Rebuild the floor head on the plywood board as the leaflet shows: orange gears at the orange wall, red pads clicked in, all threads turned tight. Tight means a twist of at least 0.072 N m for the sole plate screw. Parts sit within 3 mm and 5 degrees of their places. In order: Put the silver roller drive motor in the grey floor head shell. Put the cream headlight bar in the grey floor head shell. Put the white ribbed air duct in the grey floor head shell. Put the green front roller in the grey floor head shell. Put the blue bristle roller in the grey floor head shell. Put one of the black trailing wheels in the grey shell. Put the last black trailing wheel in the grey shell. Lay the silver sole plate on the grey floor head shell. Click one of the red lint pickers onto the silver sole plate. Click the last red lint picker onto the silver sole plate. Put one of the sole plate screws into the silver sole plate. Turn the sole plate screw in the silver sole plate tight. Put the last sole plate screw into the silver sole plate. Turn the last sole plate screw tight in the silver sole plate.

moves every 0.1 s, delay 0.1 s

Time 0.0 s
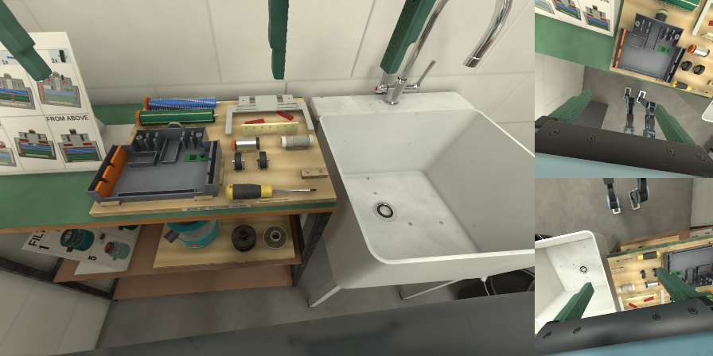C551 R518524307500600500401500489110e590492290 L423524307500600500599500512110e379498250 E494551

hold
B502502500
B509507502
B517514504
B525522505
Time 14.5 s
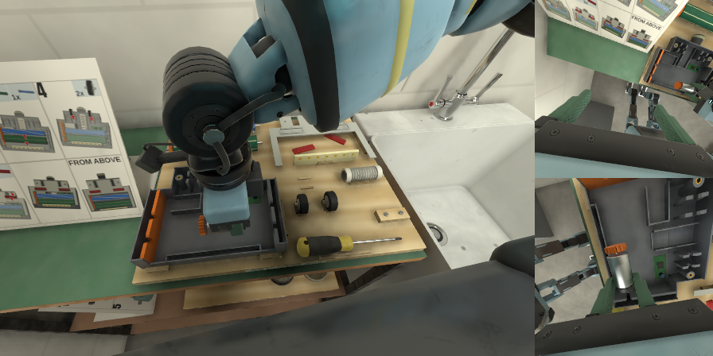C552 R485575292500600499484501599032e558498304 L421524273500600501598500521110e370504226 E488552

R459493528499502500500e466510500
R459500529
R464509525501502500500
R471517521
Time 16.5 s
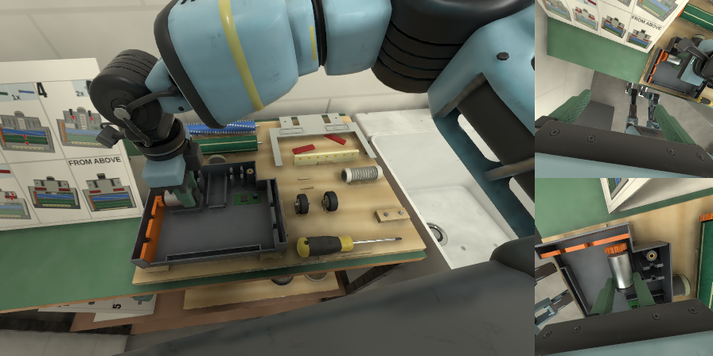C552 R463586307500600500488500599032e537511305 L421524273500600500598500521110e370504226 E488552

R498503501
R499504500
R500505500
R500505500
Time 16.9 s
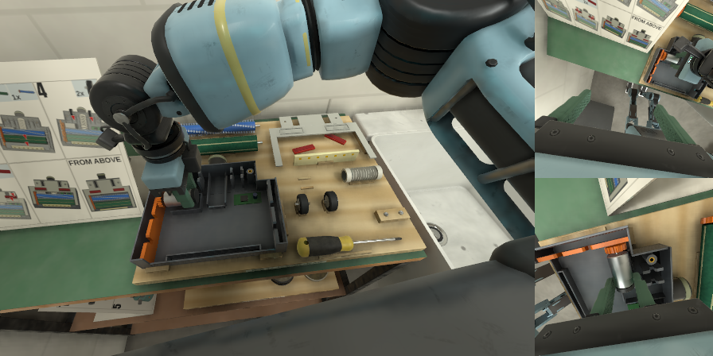C552 R462588307500600500488500599032e536512305 L421524273500600500598500521110e370504226 E488552

R500505500500499500500
R500505500
R500504500
R500504500
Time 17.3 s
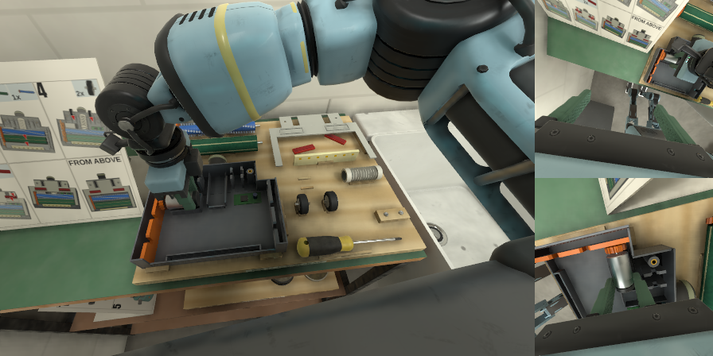C552 R462590307500600500487500599032e536513305 L421524273500600500598500521110e370504226 E488552

R500505500
hold
hold
hold
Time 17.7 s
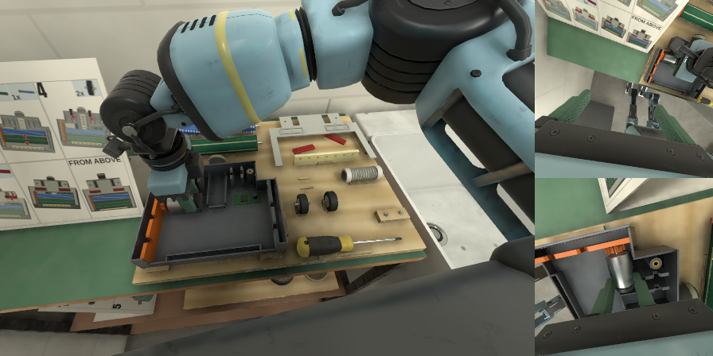C552 R462591307500600500487500599032e536514305 L421524273500600500598500521110e370504226 E488552

R500500500500500500510
R500500500500500500507
hold
hold
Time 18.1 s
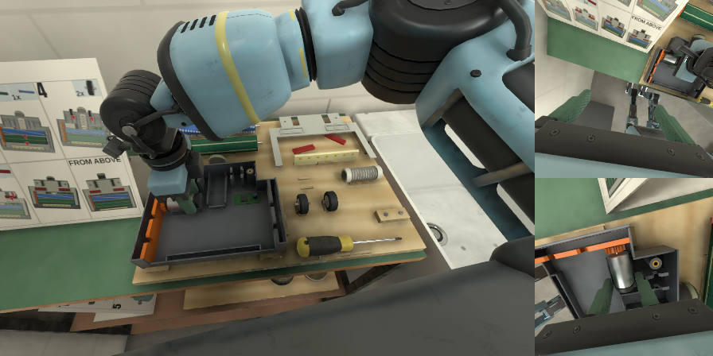C552 R462591307500600500487500599039e536514305 L421524273500600500598500521110e370504226 E488552

R500496500
R500486500
R503476501e505484496
R510468504
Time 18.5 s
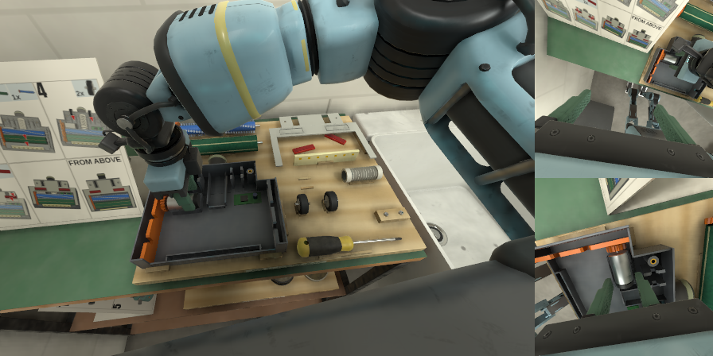C552 R462586307500600500487500599039e537510304 L421524273500600500598500521110e370504226 E488552

R522469509
R537482516
R548496520500501500484
R551501522
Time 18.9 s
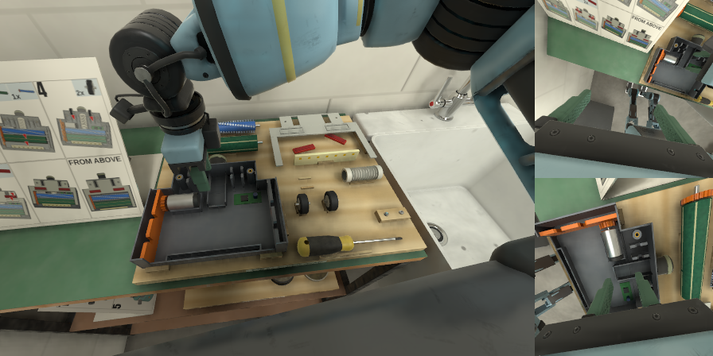C552 R477577313500600500487500599037e552505307 L421524273500600501598500521110e370504226 E488552

R551500521e548497504
R551500521e547498501
R551500521e546501499
R552501522e547504497
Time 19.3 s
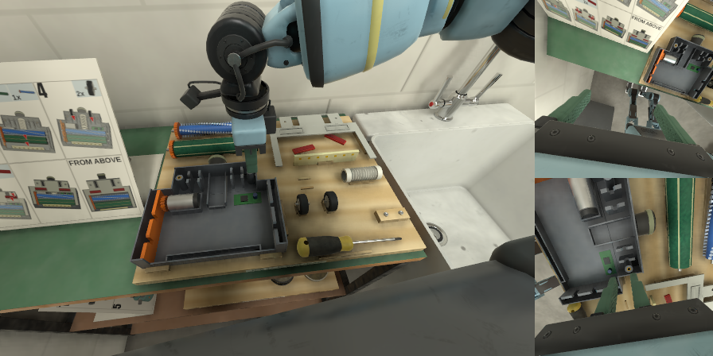C552 R498578323500600500488500599023e572505308 L421524273500600500598500521110e370504226 E488552

R552500522e544503494
R551500521
R550500520
R551500521500501500500
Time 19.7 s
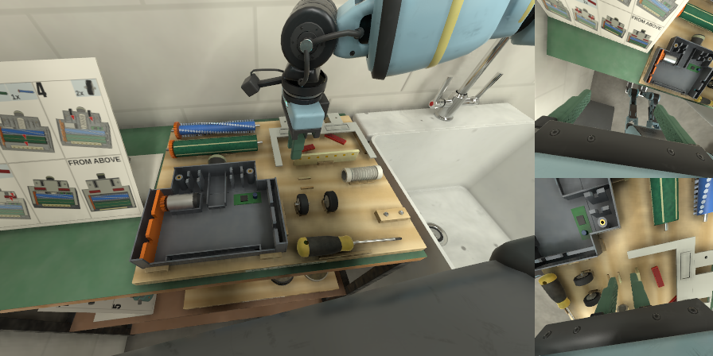C552 R520578332500600500488500599023e591507305 L421524273500600500598500521110e370504226 E488552

R547502520e533506489
R535508515
R522512510
R511512505
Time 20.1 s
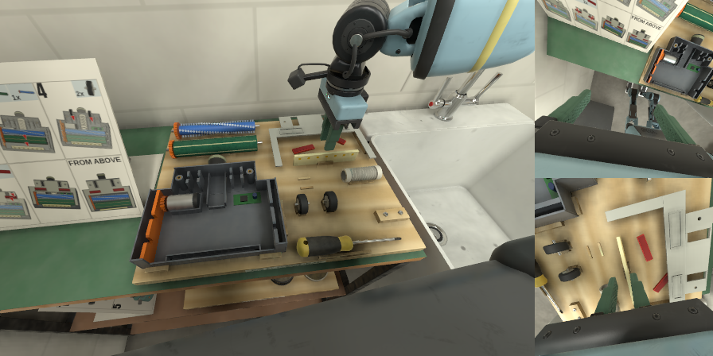C552 R536581339500600500488500599023e602511301 L421524273500600500598500521110e370504226 E488552

R504509502
R501507500
R500504500
R500502500
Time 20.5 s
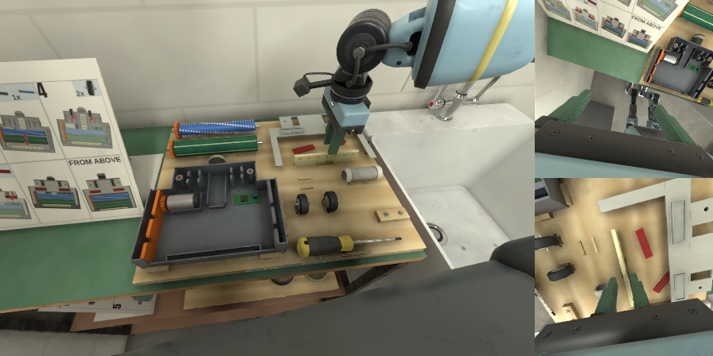C552 R537584339500600500488500599023e603512302 L421524273500600500598500521110e370504226 E488552

hold
hold
hold
R499508501
R498516501
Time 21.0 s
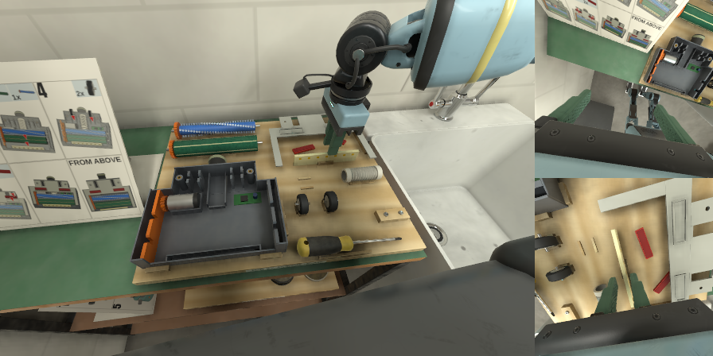C552 R537584339500600500488500599023e603513302 L421524273500600500598500521110e370504226 E488552

R499516501
R500511500
R500507500
R500505500
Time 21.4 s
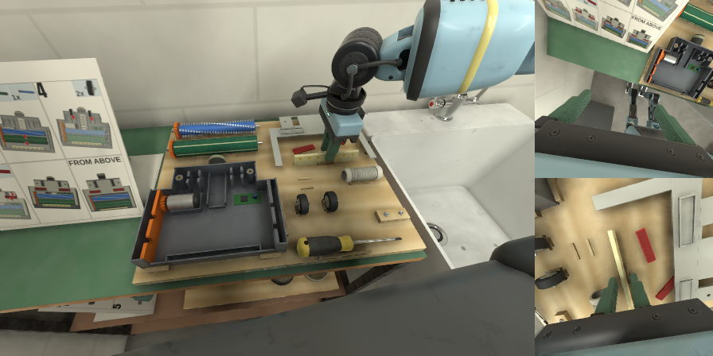C552 R537590339500600500488500599023e602516303 L421524273500600500598500521110e370504226 E488552

hold
R500501500
R500500500500500500477
hold
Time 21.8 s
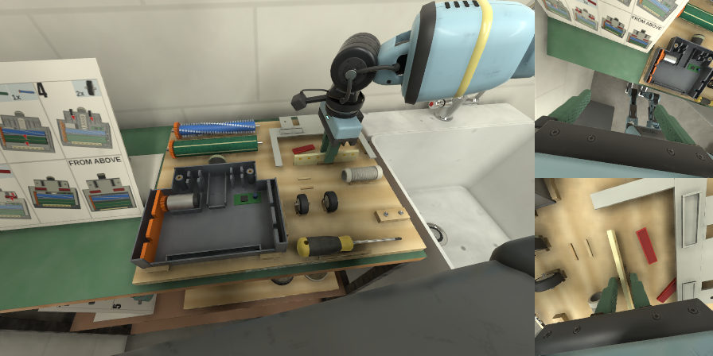C552 R537591339500600500488500599023e602516303 L421524273500600500598500521110e370504226 E488552

R500500500
hold
R500498500
R500489500
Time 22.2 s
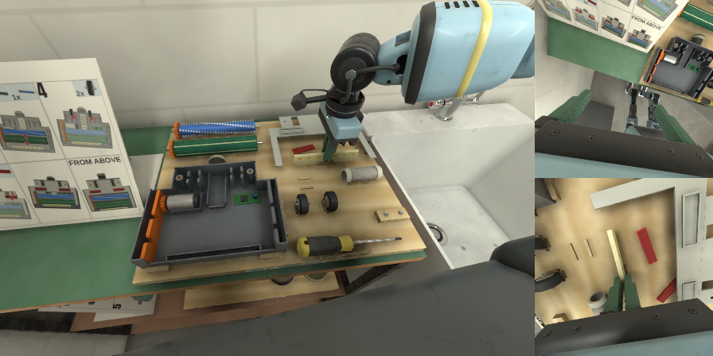C552 R537591339500600500488500599006e602516303 L421524273500600500598500521110e370504226 E488552

R499477499
R496464496e499482494
R491458491e496477493
R480467480
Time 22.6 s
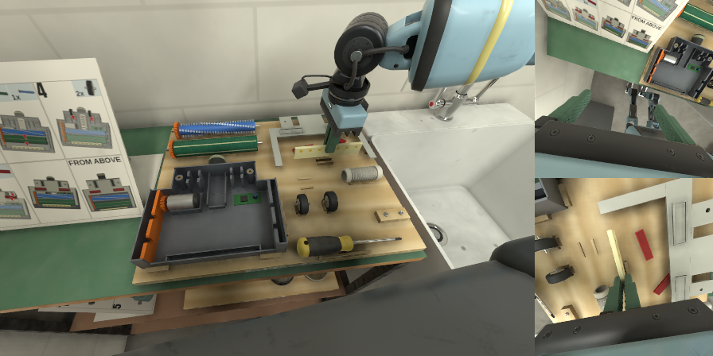C552 R536579338500600500488500599006e602509301 L421524273500600500598500521110e370504226 E488552

R469482469
R462493464
R460498462500500500500
R460499462e470487505
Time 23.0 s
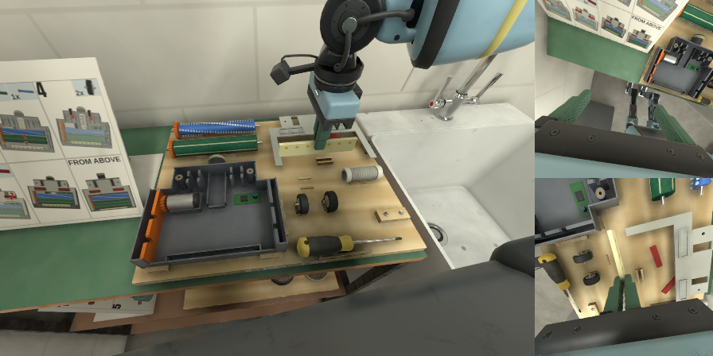C552 R522572325500600500488500599006e593503302 L421524273500600500598500521110e370504226 E488552

R460500462e467486504
R460500461e465488504
R460500461e462490503
R461500462e460490501
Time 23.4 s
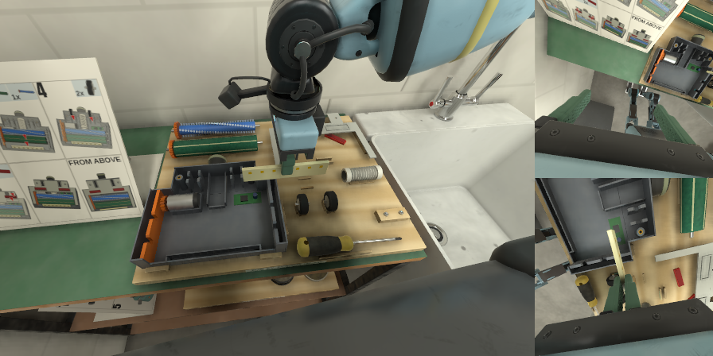C552 R505572308500600500489500599006e578498304 L421524273500600500598500521110e370504226 E488552

R460500462e458491499
R460500462e457492497
R461501462e456494495
R464507465e457497494
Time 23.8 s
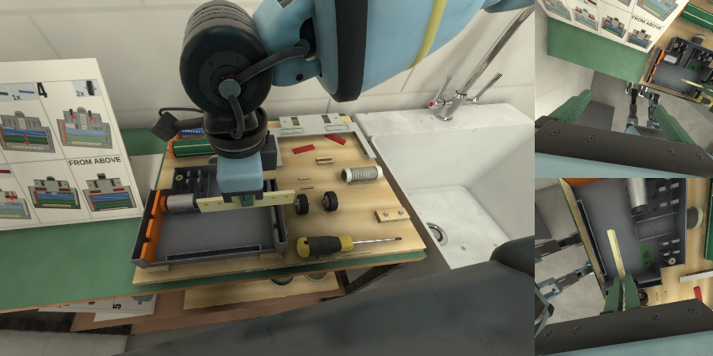C552 R489572292500600500489500599006e559495302 L421524273500600500598500521110e370504226 E488552

R469514470
R480520481
R490523491
R497519497
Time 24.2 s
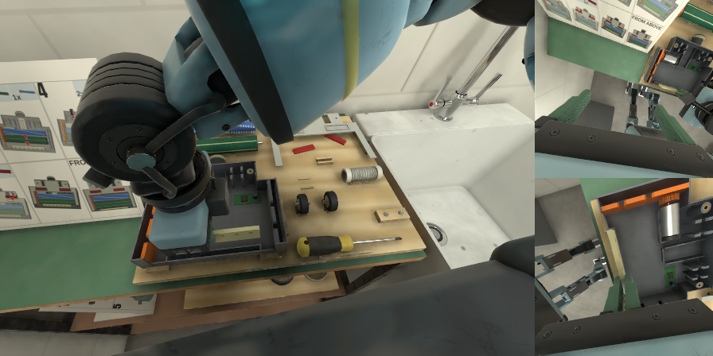C552 R478579281500600500489500599006e546497301 L421524273500600500598500521110e370504226 E488552

R500513500
R500507500
R500504500
R500502500
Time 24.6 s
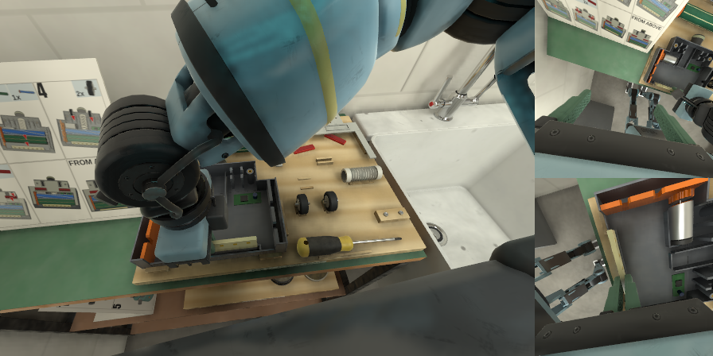C552 R477584281500600500488500599006e545499302 L421524273500600500598500521110e370504226 E488552

hold
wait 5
R501501500
R502503499500500501500
R503504499
